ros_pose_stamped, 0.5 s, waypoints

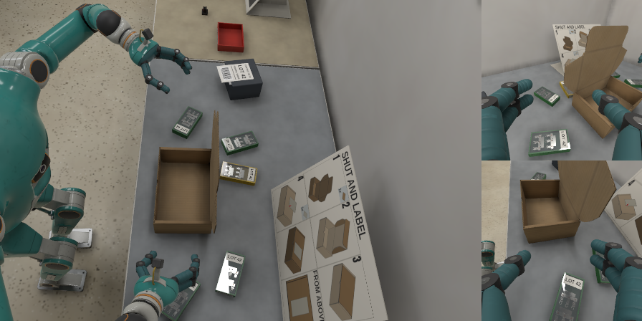R 533 -301 148, 27 75 -60, 96 -22 15, 82, tips 0 -52 146, 12 47 147, -12 47 147. L 516 195 224, 80 -54 -26, -56 -83 0, 81, tips 0 51 146, 12 -47 147, -12 -47 147. Base. Camera 559 -571 1045, 13 52 -85, 99 -4 13
right_pose: {position: {x: 0.5331, y: -0.3008, z: 0.1481}, orientation: {x: -0.679, y: -0.583, z: -0.389, w: 0.221}}
right_gripper: {position: 0.0817}
right_thumb: {thumb_x: 0.0000, thumb_y: -0.0516, thumb_z: 0.1459}
right_index: {index_x: 0.0115, index_y: 0.0472, index_z: 0.1468}
right_middle: {middle_x: -0.0115, middle_y: 0.0472, middle_z: 0.1468}
left_pose: {position: {x: 0.5162, y: 0.1950, z: 0.2243}, orientation: {x: 0.759, y: -0.234, z: 0.581, w: 0.178}}
left_gripper: {position: 0.0810}
left_thumb: {thumb_x: 0.0000, thumb_y: 0.0508, thumb_z: 0.1460}
left_index: {index_x: 0.0115, index_y: -0.0472, index_z: 0.1465}
left_middle: {middle_x: -0.0115, middle_y: -0.0472, middle_z: 0.1465}
base: {forward: 0.0000, left: 0.0000, turn_left: 0.000}

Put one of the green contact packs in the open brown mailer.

right_pose: {position: {x: 0.6326, y: -0.3123, z: 0.0927}, orientation: {x: -0.700, y: -0.610, z: -0.317, w: 0.194}}
right_gripper: {position: 0.0737}
right_thumb: {thumb_x: 0.0000, thumb_y: -0.0455, thumb_z: 0.1459}
right_index: {index_x: 0.0115, index_y: 0.0443, index_z: 0.1468}
right_middle: {middle_x: -0.0115, middle_y: 0.0443, middle_z: 0.1468}
left_pose: {position: {x: 0.5457, y: 0.1917, z: 0.2122}, orientation: {x: 0.829, y: -0.086, z: 0.545, w: 0.094}}
left_gripper: {position: 0.0752}
left_thumb: {thumb_x: 0.0000, thumb_y: 0.0469, thumb_z: 0.1454}
left_index: {index_x: 0.0115, index_y: -0.0462, index_z: 0.1466}
left_middle: {middle_x: -0.0115, middle_y: -0.0462, middle_z: 0.1466}
base: {forward: 0.0001, left: -0.0001, turn_left: 0.000}
